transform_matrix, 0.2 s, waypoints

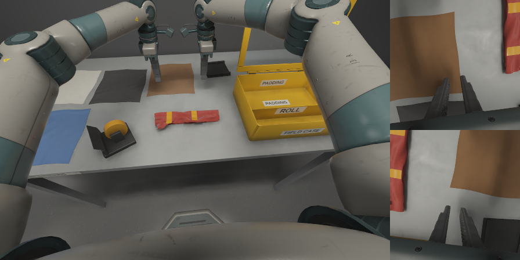R 761 -111 946, 0 0 -100, 100 -1 0, 22. L 764 105 946, 0 0 -100, -100 0 0, 25. Base. Head -6 54. Camera 129 -8 1386, 58 -6 -82, -10 -100 0
right matrix: 0.010 1.000 -0.001 0.761 1.000 -0.010 -0.002 -0.111 -0.002 -0.001 -1.000 0.946; gripper: 0.022
left matrix: 0.000 -1.000 -0.001 0.764 -1.000 0.000 -0.001 0.105 0.001 0.001 -1.000 0.946; gripper: 0.025
base: 0.000 0.000 0.000
head: -0.099 0.949

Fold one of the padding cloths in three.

right matrix: 0.010 1.000 -0.001 0.761 1.000 -0.010 -0.003 -0.112 -0.003 -0.001 -1.000 0.946
left matrix: 0.000 -1.000 -0.001 0.763 -1.000 0.000 -0.001 0.105 0.001 0.001 -1.000 0.946
base: 0.039 0.012 0.000
